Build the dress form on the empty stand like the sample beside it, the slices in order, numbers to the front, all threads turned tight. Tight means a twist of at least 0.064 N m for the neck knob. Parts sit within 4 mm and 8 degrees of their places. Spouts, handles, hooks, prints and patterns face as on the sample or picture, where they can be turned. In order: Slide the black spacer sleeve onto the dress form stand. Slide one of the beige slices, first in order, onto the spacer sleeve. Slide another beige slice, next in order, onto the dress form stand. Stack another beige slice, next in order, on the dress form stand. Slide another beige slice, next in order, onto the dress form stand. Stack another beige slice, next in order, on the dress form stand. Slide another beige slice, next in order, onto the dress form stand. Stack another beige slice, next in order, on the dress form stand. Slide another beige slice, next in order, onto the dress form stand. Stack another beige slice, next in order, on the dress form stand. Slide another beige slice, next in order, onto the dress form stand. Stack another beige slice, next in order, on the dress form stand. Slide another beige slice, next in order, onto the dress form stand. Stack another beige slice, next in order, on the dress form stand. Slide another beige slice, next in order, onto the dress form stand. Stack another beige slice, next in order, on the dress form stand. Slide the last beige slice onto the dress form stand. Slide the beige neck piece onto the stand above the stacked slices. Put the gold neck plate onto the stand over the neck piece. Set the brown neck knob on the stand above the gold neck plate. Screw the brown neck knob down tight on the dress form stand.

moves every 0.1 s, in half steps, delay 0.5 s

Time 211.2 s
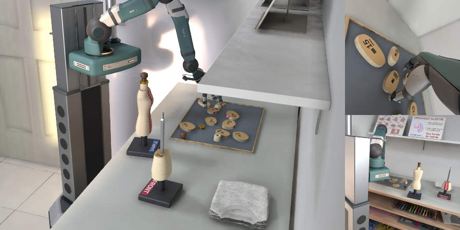C525 R560706729518594471587499549051t515502625i515591625m506544574e498573725

R497506493495496498500
R497512493494494496500
R497516497492492496500
R498518501495494498500
R500518500
R500516500
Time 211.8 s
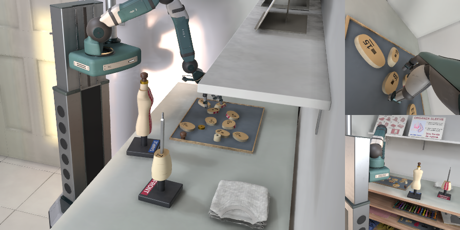C525 R560706729519594470586499550051t515502625i515591625m506544574e498573725

R500514500t500504500i500495500
hold
R500502500t500504500i500495500
Rt500504500i500495500
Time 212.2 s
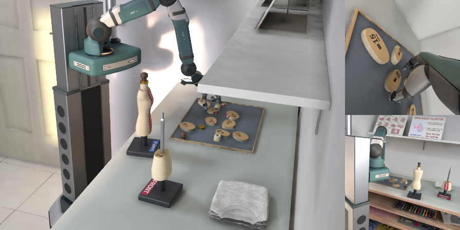C525 R560709728522592467584499554051t515502625i515591625m506544574e499575725

Rt500504500i500495500
Rt500499500i500499500
Rt500503500i500497500m500500499
Rm500500497
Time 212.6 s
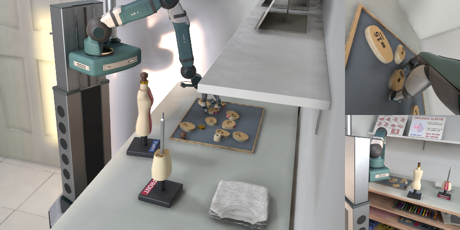C525 R560712728522592467584499554046t515504625i515588625m506544574e501578725

Rt500504500i500496500
R502500499506506504500t500504500m500500497
R502498499514516508500m500500497
R503498497523528511500
R505498496528538513500m500500498
R504498494533544513500
R504498494536548510500
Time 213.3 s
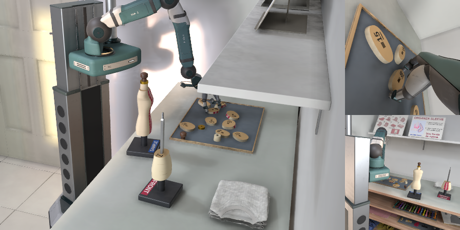C525 R560712728521592468585499553042t515507624i515584625m506544571e501578725

R504498494536550506500
R502500493536550504500
R500500494536550499500
R499500492537550497500
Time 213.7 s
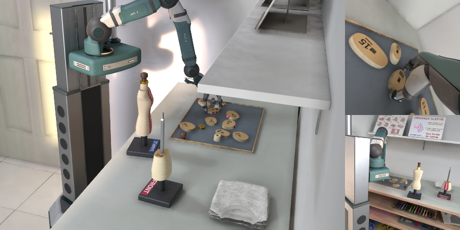C525 R560712728506598483596499529042t515507624i515584625m506544569e500577723

R497502493538548492500
R495504493536548489500
R495504493539546485500
R493504494540544481500
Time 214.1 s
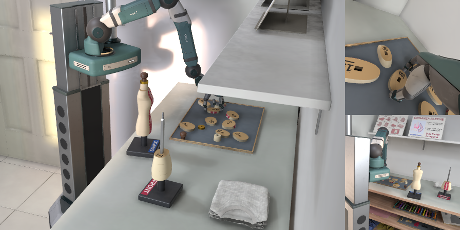C525 R561712728502600509600499492042t515507624i515584625m506544568e500577721

R494504496540540476500
R492506496539536473500
R494506496538530471500
R494506496534524470500
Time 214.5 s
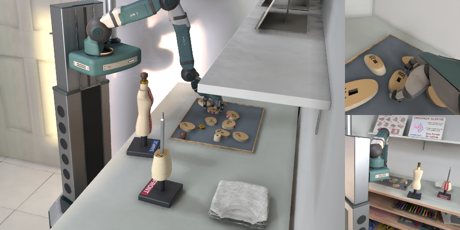C525 R561712728514594531592499461042t515507624i515584625m506544568e501579719

R497504497525518476500
R497504499517510483500
R500500500505502496500
R502496499494496507500
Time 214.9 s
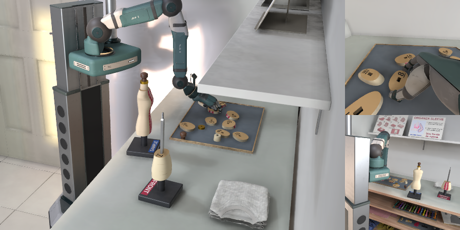C525 R560712728541577549577499436042t515507624i515584625m506544568e504585718

R502492499486492514500
R503492501483488517500
R503492501484488514500
R503492501489492511500
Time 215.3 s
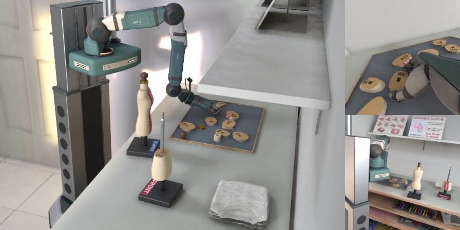C525 R560712728557562555570500428042t515507624i515584625m506544568e507594718

R502486499493496505500
R500478500
R498478501
R500480500
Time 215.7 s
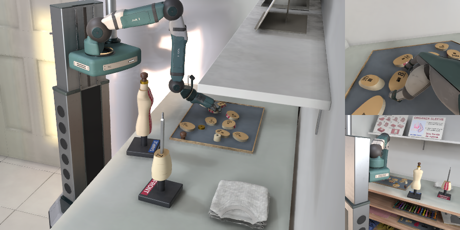C525 R561711728547572551574499433042t515507624i515584625m506544568e505589718

hold
R500496500
hold
R500498500500500500500
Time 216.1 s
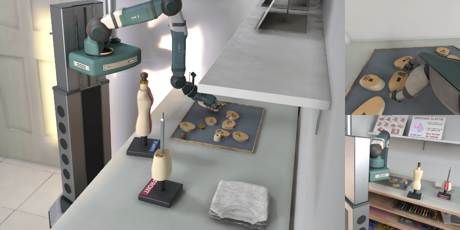C525 R561708727543575550576499435042t515507624i515584625m506544568e504584718

R500496500
R499486498
R498470494
R491452482500504500500
R486438467500508500500
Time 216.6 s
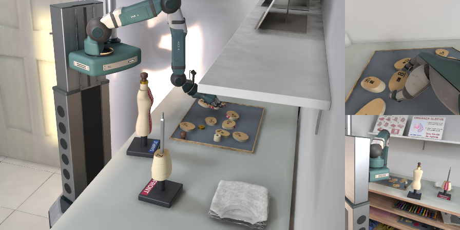C525 R561706727543575550576499435042t515507624i515584625m506544568e503582718

R479434448500512500500
R472436431500516500500
R467442418500518500500
R465450413500520500500
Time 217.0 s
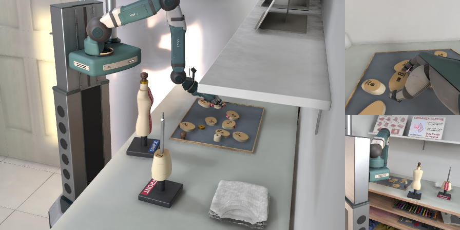C525 R560702727544575549575499434042t515507624i515584625m506544568e501579718

R464456409500522500500
R463460405500522500500
R462462403500522500500
R462464403500524500500
